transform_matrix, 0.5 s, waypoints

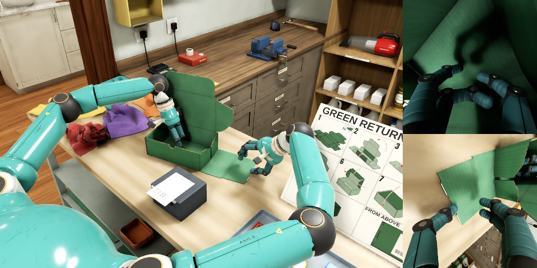R 654 -187 897, 15 65 -75, 14 73 67, 40, tips 0 -32 147, 12 25 146, -12 25 146. L 655 85 877, 5 -29 -96, 58 79 -21, 3, tips 0 21 139, 12 -20 146, -12 22 97. Base. Camera -128 -489 1555, 71 44 -55, 51 -86 -2
right matrix: -0.979 0.140 0.147 0.654 0.202 0.733 0.650 -0.187 -0.017 0.666 -0.746 0.897; gripper: 0.040; thumb: 0.000 -0.032 0.147; index: 0.012 0.025 0.146; middle: -0.012 0.025 0.146
left matrix: -0.815 0.577 0.052 0.655 0.541 0.790 -0.290 0.085 -0.208 -0.208 -0.956 0.877; gripper: 0.003; thumb: 0.000 0.021 0.139; index: 0.012 -0.020 0.146; middle: -0.012 0.022 0.097
base: 0.000 0.000 0.000

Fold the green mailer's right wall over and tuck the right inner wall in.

right matrix: -0.980 0.143 0.137 0.653 0.198 0.726 0.658 -0.174 -0.005 0.672 -0.740 0.921; gripper: 0.029; thumb: 0.000 -0.026 0.146; index: 0.012 0.026 0.146; middle: -0.012 0.026 0.146
left matrix: -0.815 0.577 0.054 0.655 0.544 0.793 -0.274 0.085 -0.201 -0.194 -0.960 0.864; gripper: 0.008; thumb: 0.000 0.021 0.137; index: 0.012 -0.029 0.149; middle: -0.012 0.022 0.098
